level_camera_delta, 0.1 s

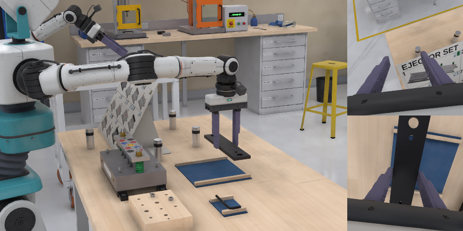R 157 542 1609, 0 100 0, -95 0 -32, 56. L -215 315 2138, 77 64 6, 8 0 -100, 72. Base. Camera 636, -1 27 96, 100 3 0

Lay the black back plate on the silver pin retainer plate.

R499496500500500500490 L499500500500500500500 B500500500
